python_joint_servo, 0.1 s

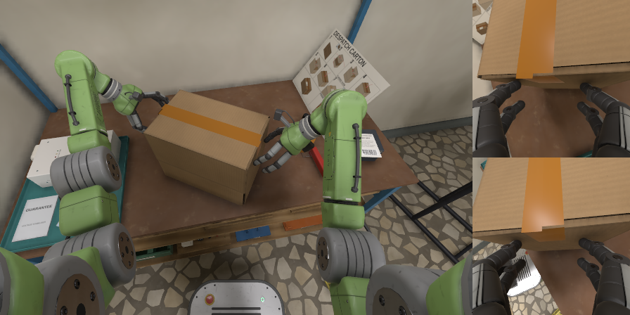R joints 6 -22 88 51 94 -142 91, 496 -94 198, 8 58 -81, 91 -38 -17, 90, tips 18 -54 147, 18 52 147, -18 52 147, -18 -53 147. L joints 22 34 48 24 88 -137 14, 645 267 204, 13 -56 -82, -86 34 -37, 93, tips 18 53 146, 18 -56 146, -18 -52 146, -18 53 147. Torso joints 665. Base. Head 0 55. Camera 106 1 741, 57 0 -82, 0 -100 0
right.servo_j([0.106, -0.380, 1.531, 0.884, 1.640, -2.481, 1.583])
right.gripper.move(0.090)
right.move_thumb(0.018, -0.054, 0.147)
right.move_index(0.018, 0.052, 0.147)
right.move_middle(-0.018, 0.052, 0.147)
right.move_ring(-0.018, -0.053, 0.147)
left.servo_j([0.375, 0.588, 0.843, 0.416, 1.538, -2.389, 0.242])
left.gripper.move(0.093)
left.move_thumb(0.018, 0.053, 0.146)
left.move_index(0.018, -0.056, 0.146)
left.move_middle(-0.018, -0.052, 0.146)
left.move_ring(-0.018, 0.053, 0.147)
torso.move(0.665)
base.move(0.000, 0.000, 0.000)
head.move(-0.001, 0.960)

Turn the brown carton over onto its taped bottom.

right.servo_j([0.088, -0.234, 1.460, 0.780, 1.684, -2.519, 1.525])
right.move_thumb(0.019, -0.053, 0.147)
right.move_index(0.018, 0.053, 0.147)
right.move_middle(-0.018, 0.053, 0.147)
left.servo_j([0.413, 0.401, 0.980, 0.526, 1.577, -2.429, 0.350])
left.gripper.move(0.089)
left.move_index(0.018, -0.053, 0.146)
left.move_middle(-0.018, -0.053, 0.146)
left.move_ring(-0.018, 0.053, 0.146)
torso.move(0.668)
